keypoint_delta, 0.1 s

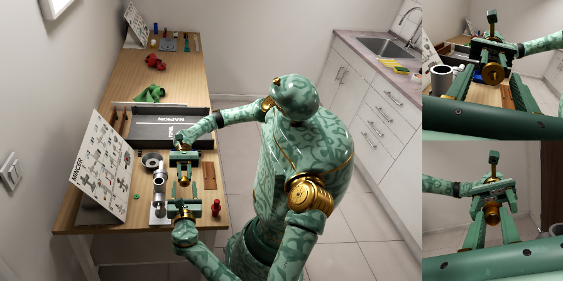R -33 769 685, 9 1 -100, -100 -1 -9, 23. L -31 771 652, -8 -1 100, 100 1 8, 56. Base. Camera 1811, 5 65 76, 100 -8 0

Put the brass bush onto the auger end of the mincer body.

R500500500477500498523500502 L500501500461499497539499503 B500500500
